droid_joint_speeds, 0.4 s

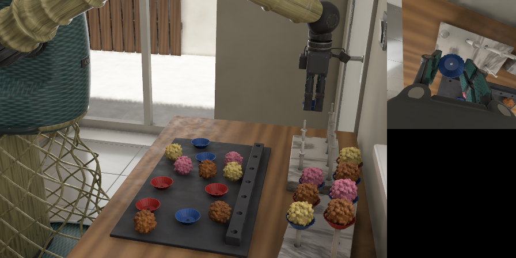R joints 121 13 38 70 -42 -66 34, 918 -96 169, 0 1 -100, -3 -100 -1, 53. Torso joints 602. Base. Camera 842 -1386 627, -18 90 -40, 98 20 0

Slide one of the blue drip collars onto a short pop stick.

[0.00, 0.03, -0.03, 0.14, -0.04, 0.11, 0.06, 0.56, 0.000, 0.000, 0.000, 0.000]
